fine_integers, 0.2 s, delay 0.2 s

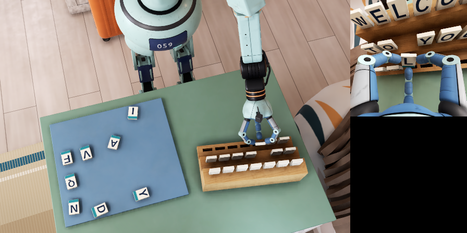R 569 183 65, 74 -5 -67, -52 -68 -52, 29, tips 0 -26 133, 22 13 133, -15 8 130. Base. Camera 939 -200 1291, -39 10 -91, 26 97 0
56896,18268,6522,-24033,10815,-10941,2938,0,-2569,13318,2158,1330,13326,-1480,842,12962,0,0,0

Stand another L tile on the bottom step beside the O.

56787,17881,4728,-24000,10370,-11214,1397,0,-2063,13066,1727,623,12985,-1504,874,12948,-3,4,0
